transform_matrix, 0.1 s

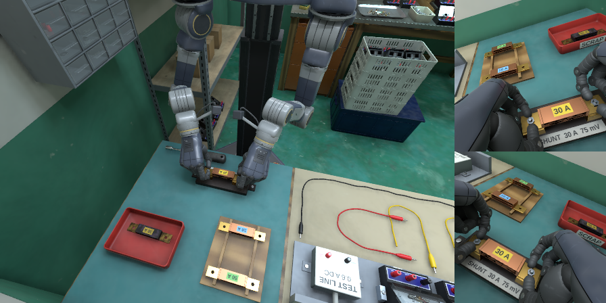R 459 -60 34, -5 37 -93, 99 11 -1, 4, tips 17 33 106, 20 60 108, 6 44 65, -9 40 58, -22 40 53. L 460 38 35, 3 -37 -93, -99 -11 1, 4, tips 19 -32 106, 18 -59 108, 6 -44 66, -9 -40 58, -22 -40 53. Base. Camera 847 106 633, -62 -17 -77, -25 97 0
right matrix: -0.102 0.994 -0.048 0.459 0.924 0.113 0.365 -0.060 0.368 -0.007 -0.930 0.034; gripper: 0.004; thumb: 0.017 0.033 0.106; index: 0.020 0.060 0.108; middle: 0.006 0.044 0.065; ring: -0.009 0.040 0.058; little: -0.022 0.040 0.053
left matrix: 0.108 -0.994 0.035 0.460 -0.921 -0.113 -0.373 0.038 0.375 0.008 -0.927 0.035; gripper: 0.004; thumb: 0.019 -0.032 0.106; index: 0.018 -0.059 0.108; middle: 0.006 -0.044 0.066; ring: -0.009 -0.040 0.058; little: -0.022 -0.040 0.053
base: 0.000 0.000 0.000

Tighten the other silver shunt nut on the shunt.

right matrix: -0.456 0.870 -0.185 0.459 0.806 0.492 0.328 -0.060 0.377 0.001 -0.926 0.034; index: 0.020 0.061 0.109; middle: 0.006 0.044 0.066; ring: -0.009 0.040 0.059; little: -0.021 0.040 0.052
left matrix: 0.457 -0.870 0.184 0.463 -0.807 -0.493 -0.325 0.038 0.374 0.000 -0.927 0.035; index: 0.018 -0.060 0.108; ring: -0.009 -0.041 0.058; little: -0.021 -0.040 0.053
